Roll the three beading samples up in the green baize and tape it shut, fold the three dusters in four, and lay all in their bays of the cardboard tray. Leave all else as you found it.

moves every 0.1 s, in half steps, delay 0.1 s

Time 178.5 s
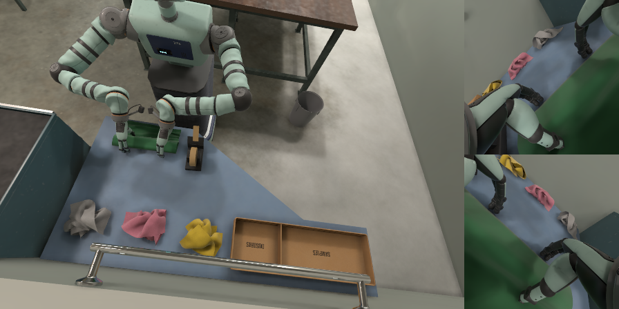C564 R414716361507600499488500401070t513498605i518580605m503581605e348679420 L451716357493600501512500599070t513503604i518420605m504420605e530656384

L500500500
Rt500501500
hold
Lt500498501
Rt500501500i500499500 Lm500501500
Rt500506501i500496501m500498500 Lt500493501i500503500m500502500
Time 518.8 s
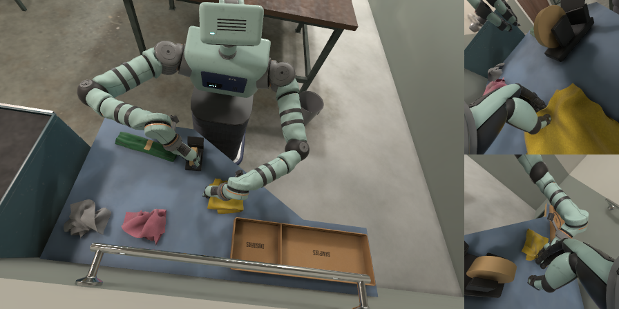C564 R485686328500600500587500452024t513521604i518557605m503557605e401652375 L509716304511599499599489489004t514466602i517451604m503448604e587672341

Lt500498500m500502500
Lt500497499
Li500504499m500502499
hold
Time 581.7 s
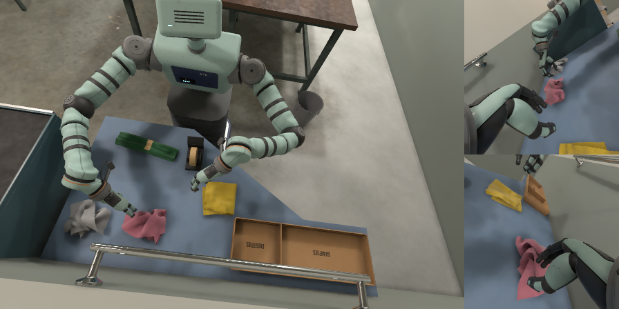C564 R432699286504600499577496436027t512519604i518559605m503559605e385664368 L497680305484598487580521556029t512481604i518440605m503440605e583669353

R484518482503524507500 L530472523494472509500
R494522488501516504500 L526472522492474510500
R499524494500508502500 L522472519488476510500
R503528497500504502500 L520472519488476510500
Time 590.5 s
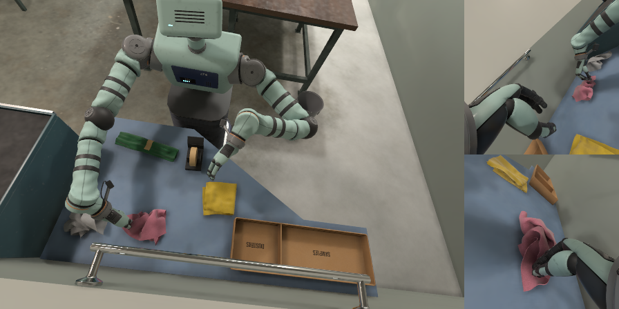C564 R429716277500600500582500443000t513537605i518543606m504539605e403668360 L507669312477590464548543577029t512482604i518440605m503440605e596666363

hold
hold
hold
hold
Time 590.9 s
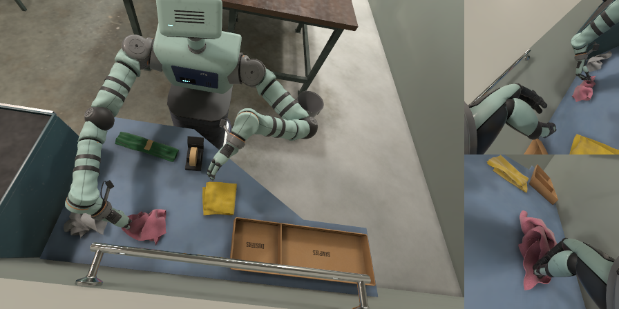C564 R429716277500600500582500443000t511539605i516543606m502538605e403669360 L507669312477590464548543577029t512482604i518440605m503440605e596666363

R499494506
R499488506
R501478506
R502468509
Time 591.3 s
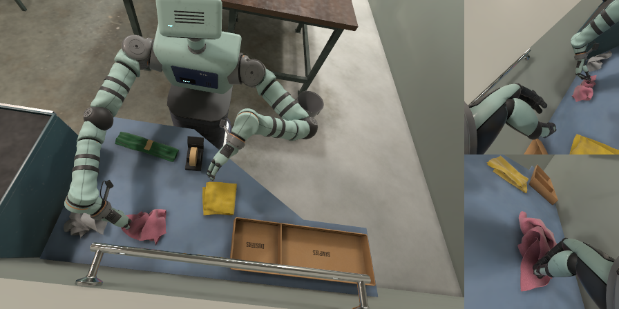C564 R429715277500600500582500443000t511539605i516543606m502538605e402668361 L507669312477590464548543577029t512482604i518440605m503440605e596666363

R501460513
R503454513
R503450513
R503452515
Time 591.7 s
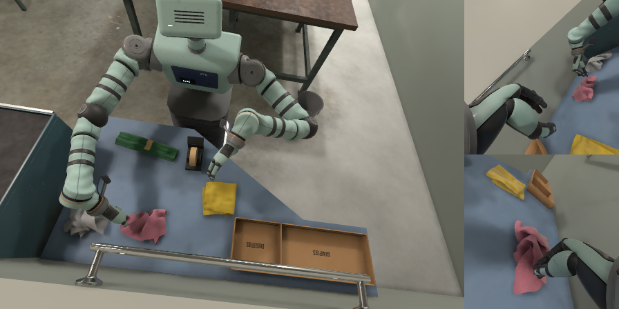C564 R429706278500600500582500443000t511539605i516543606m502538605e398666362 L507669312477590464548543577029t512482604i518440605m503440605e596666363

R501470513t502498500i501499500m501504501
Rt501497500i502499500
Ri502499500
R500498502t500499499
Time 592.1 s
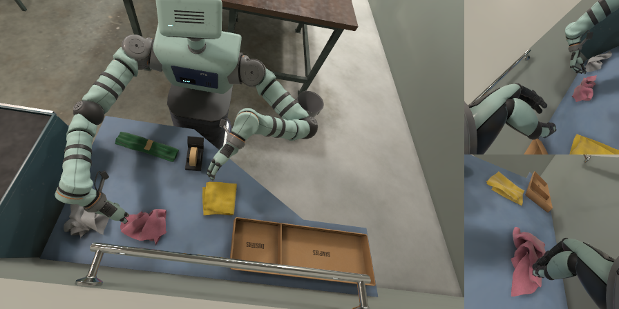C564 R430701280500600500582500443000t512537605i518544606m503540605e395664362 L507669312477590464548543577029t512482604i518440605m503440605e596666363

hold
Rt499501499i500498499
Rt499503499i499497499m500501500
Rt500504499i499497499m500500499
R497498503t500503499i500498499
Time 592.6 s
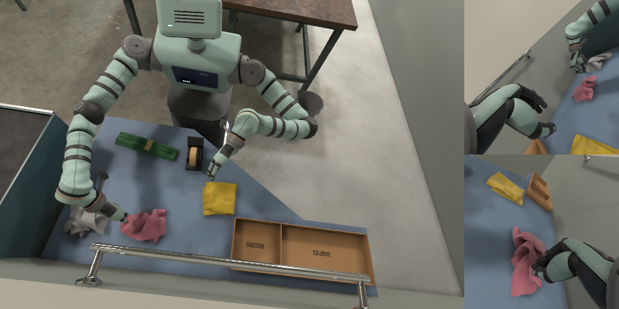C564 R430701280500600500582500443000t512537604i519543606m503541605e395664362 L507669312477590464548543577029t512482604i518440605m503440605e596666363

R495500503497502497500t500500499i500499499m500501500
R491504502495504495500t500493500i501505500m500507501
R489508504495504493500i500506500m500506501
R491510504493504492500t499492501i500506501m500507501
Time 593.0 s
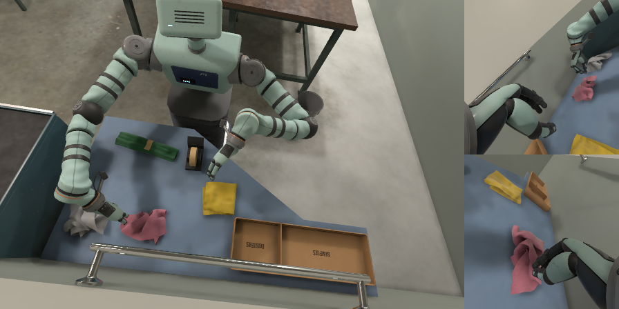C564 R428702279503600498581497442000t512534604i519545605m503544605e394665363 L507669312477590464548543577029t512482604i518440605m503440605e596666363

R491512502493506492500t500496500i499504500
R494512501495506493500t500494500i499505500m500506500
R496514501493506492500t500497500i499503500m500503500
R495516503493506492500t501496501i499504500m500505500
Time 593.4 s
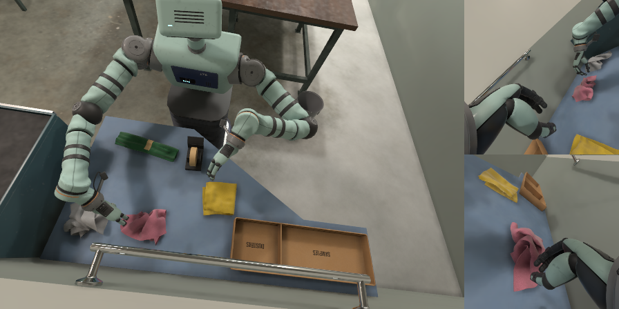C564 R427706279508599493578490439012t512527604i518552606m503551605e391669366 L507669312477590464548543577029t512482604i518440605m503440605e596666363

R498516502495504493500t501499501i499502500m500502500
R500518500495502495500t501495500i500505499m500506499
R504520501t500498500i500502500m500502500
R504520501498500498500t500496500i500504500m500504500
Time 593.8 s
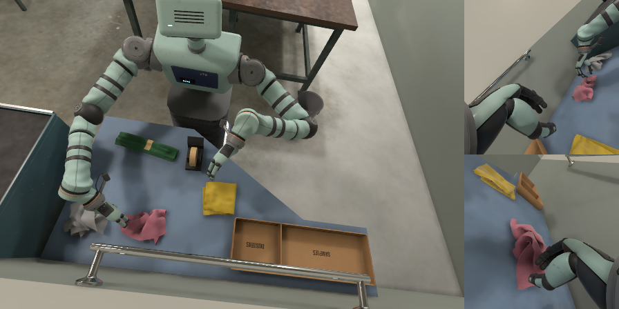C564 R427710279512599489576484437020t513523605i518556605m503556605e389673368 L507669312477590464548543577029t512482604i518440605m503440605e596666363

R502518500t500496500i500503500m500503500
R502514502m500503500
R501508504
hold
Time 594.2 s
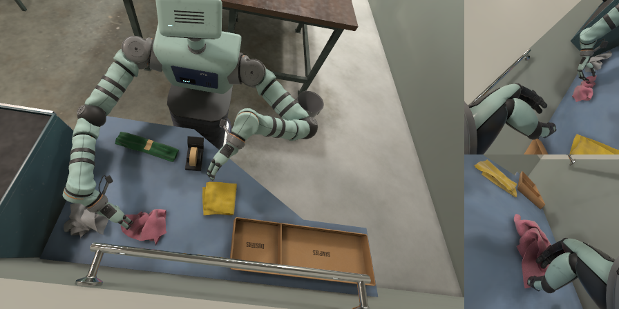C564 R427715278513598489576483437027t513520605i518559605m503559605e391676368 L507669312477590464548543577029t512482604i518440605m503440605e596666363

R500500502
R500500502
hold
hold
hold
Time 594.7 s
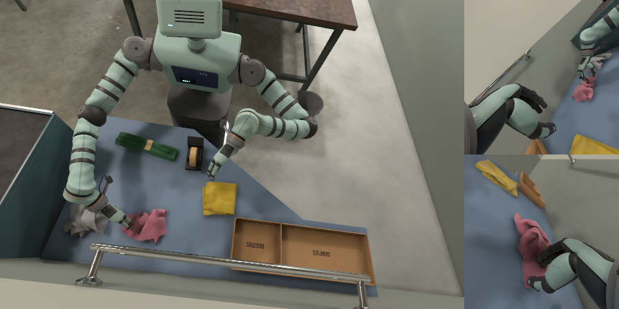C564 R427715278513599489576483437027t513520604i518559605m503559605e391676368 L507669312477590464548543577029t512482604i518440605m503440605e596666363

hold
Rt500498500
hold
R497498505
R492498510
R489500514
R488498516
R486498515t500497501
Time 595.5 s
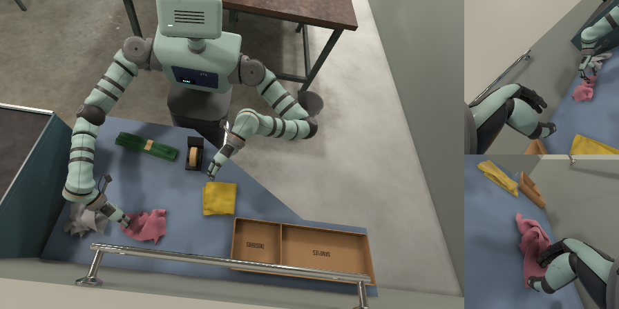C564 R426715280513599489576483437027t513520604i518559605m503559605e389677369 L507669312477590464548543577029t512482604i518440605m503440605e596666363

R489500514
R492500510
R494500507t500496501
hold
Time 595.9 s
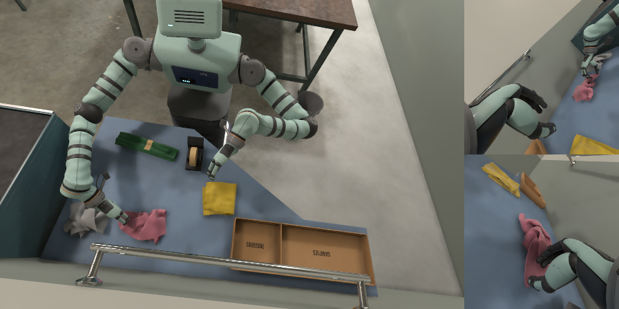C564 R424715282513599489576483437026t513521604i518559605m503559605e386677371 L507669312477590464548543577029t512482604i518440605m503440605e596666363

Rt500495501
hold
R500500502500498500500
R502500502502496502500t500495501
R503500503505492505500t500495501
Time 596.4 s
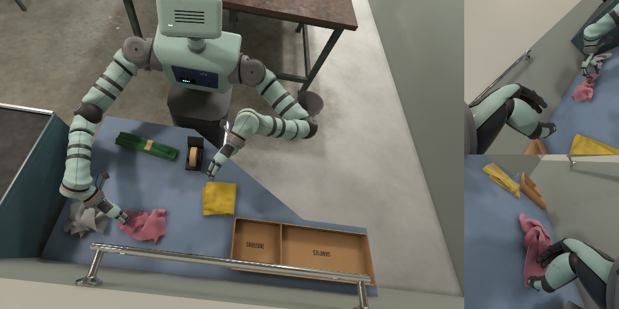C564 R423715282513599489576483438027t513520605i518559605m503559605e386677371 L507669312477590464548543577029t512482604i518440605m503440605e596666363

R505502503507488508500
R503502503508486510500t500495500
R503504503508488512500
R502504502506492512500t500496500
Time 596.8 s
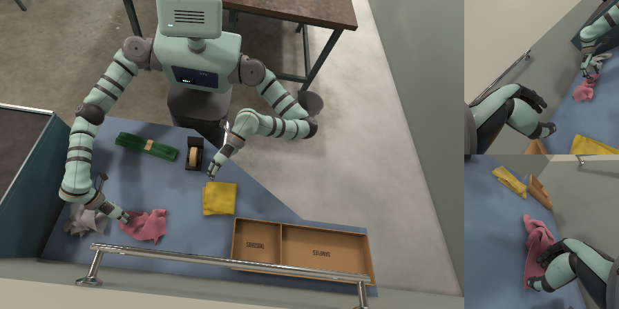C564 R424715282508600495582490443028t512519605i518559605m503559605e390674368 L507669312477590464548543577029t512482604i518440605m503440605e596666363

R502504502506494510500
Rt500497500
hold
R497502503500500502500
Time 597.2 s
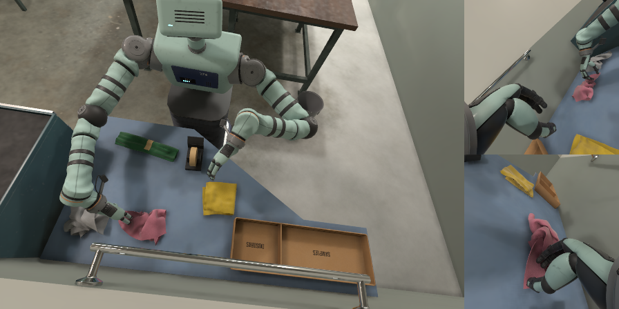C564 R425716282502600499585498447029t513518605i518559605m503559605e394672365 L507669312477590464548543577029t512482604i518440605m503440605e596666363

hold
R499500504t500498501
hold
hold
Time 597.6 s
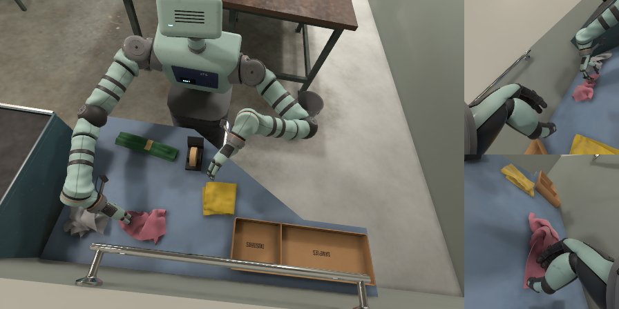C564 R425716282501600499585499447029t513518605i518559605m503559605e394672365 L507669312477590464548543577029t512482604i518440605m503440605e596666363

hold
R499502504
Rt500498500
hold
Rt501500500
Rt501504500i500498500m500499500
Rt501509498i500495499m500497499
Rt501514497i500492498m500496499
Rt501513497i500492498m500495499
Rt501509498
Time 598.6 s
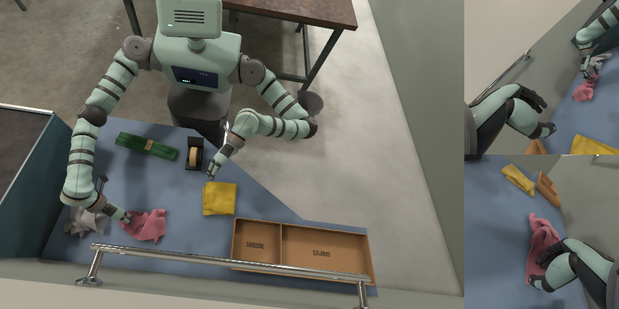C564 R424716282501600499585499447018t513525603i518555604m503557604e394672365 L507669312477590464548543577029t512482604i518440605m503440605e596666363

Rt500505499i500496500m500497500
R499500504t500504499i500496499m500497499
Rt500501500i500498500m500498500
Rt500498501
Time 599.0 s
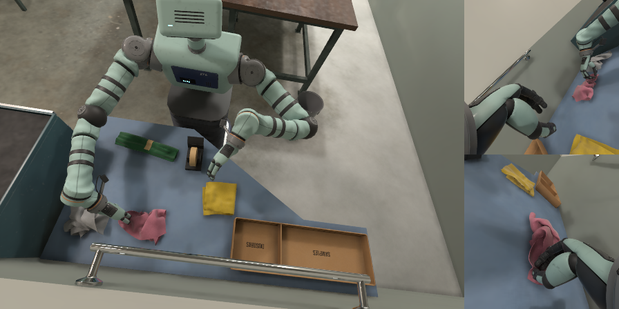C564 R425716282501600499585498447003t514534601i518548603m503552603e393672365 L507669312477590464548543577029t512482604i518440605m503440605e596666363

R500500502t500496502i500502501m500500501
R500502502t499496502
Rt499495502
Ri500502501m500501501
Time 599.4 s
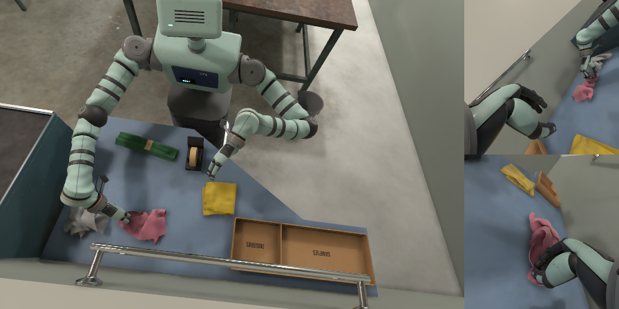C564 R425716282501600499585498447004t514533602i518549604m503551604e394672365 L507669312477590464548543577029t512482604i518440605m503440605e596666363

Rt499494502i500504501m500502501
Rt499496502i500501501m500499501
Rt500500501m500500501
Rt500505498i500496499m500498499
Rt501509497i500493498m500496499
R499502504
hold
